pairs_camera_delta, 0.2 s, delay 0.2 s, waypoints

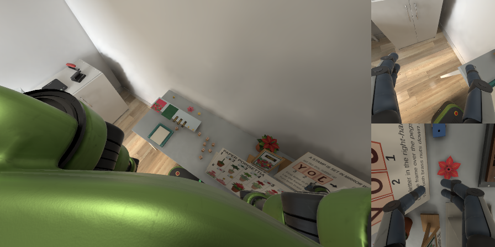R 718 414 739, 24 42 88, -53 81 -24, 30, tips 0 -24 145, 12 23 146, -12 23 147. L -621 81 784, -29 -28 92, 90 -41 16, 126, tips 0 75 145, 12 -74 147, -12 -74 147. Base. Camera 1013, 0 -43 -90

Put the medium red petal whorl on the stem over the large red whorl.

R: position x=+6 y=+85 z=+69 rotation rx=-0.5 ry=-9.1 rz=+14.5 grip=-1 thumb thumb_x=+0 thumb_y=+0 thumb_z=+0 index index_x=+0 index_y=+0 index_z=+0 middle middle_x=+0 middle_y=+0 middle_z=+0 | L: position x=+0 y=+0 z=+1 | base forward=+0 left=+1 turn_left=+0.0
